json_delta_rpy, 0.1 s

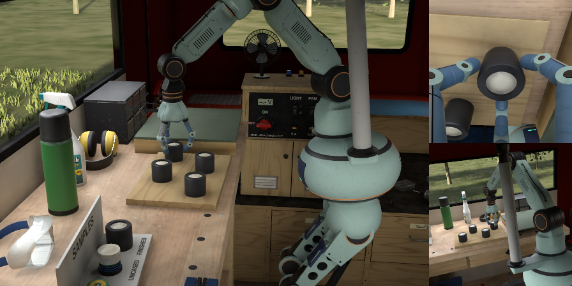R 471 190 64, 0 0 -100, -48 -88 0, 58, tips 0 -37 146, 35 16 147, -31 20 146. Base. Camera 184 1693 609, 10 -94 -33, -99 -11 0

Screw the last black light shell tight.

{"arm": {"grip": 0.45, "index": {"index_x": -1.5, "index_y": 0.6, "index_z": 0.0}, "middle": {"middle_x": -1.0, "middle_y": -0.4, "middle_z": 0.0}}}
